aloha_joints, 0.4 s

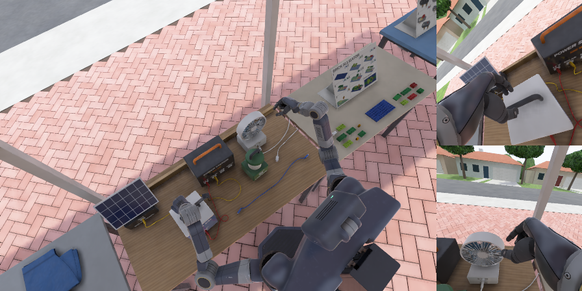R joints 49 66 -20 92 47 -90 34, 581 -366 369, 43 40 -81, 87 -43 25, 11, tips 15 29 126, 15 67 128, 6 44 74, -10 40 66, -22 39 60. L joints 48 74 -43 92 49 -102 19, 551 313 283, 0 3 -100, -100 -3 0, 38, tips 15 -20 124, 24 -74 126, 6 -73 125, -10 -40 66, -21 -39 59. Torso joints 551. Base. Camera 122 294 1426, 43 -25 -87, -67 -74 -13
[0.830, 1.284, -0.742, 1.597, 0.856, -1.784, 0.333, 0.40, 0.015, -0.020, 0.124, 0.024, -0.074, 0.126, 0.006, -0.073, 0.125, -0.010, -0.040, 0.066, -0.021, -0.039, 0.059, 0.853, 1.149, -0.355, 1.606, 0.822, -1.571, 0.595, 0.11, 0.015, 0.029, 0.126, 0.015, 0.067, 0.128, 0.006, 0.044, 0.074, -0.010, 0.040, 0.066, -0.022, 0.039, 0.060, 0.551, 0.000, 0.000, 0.000]

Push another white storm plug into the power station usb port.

[0.830, 1.284, -0.742, 1.597, 0.856, -1.784, 0.333, 0.40, 0.015, -0.020, 0.124, 0.024, -0.074, 0.126, 0.006, -0.073, 0.125, -0.010, -0.040, 0.065, -0.021, -0.039, 0.059, 0.853, 1.149, -0.355, 1.606, 0.822, -1.571, 0.595, 0.75, 0.015, -0.012, 0.123, 0.015, 0.106, 0.124, 0.006, 0.043, 0.074, -0.010, 0.040, 0.066, -0.021, 0.039, 0.060, 0.551, 0.000, 0.000, 0.000]
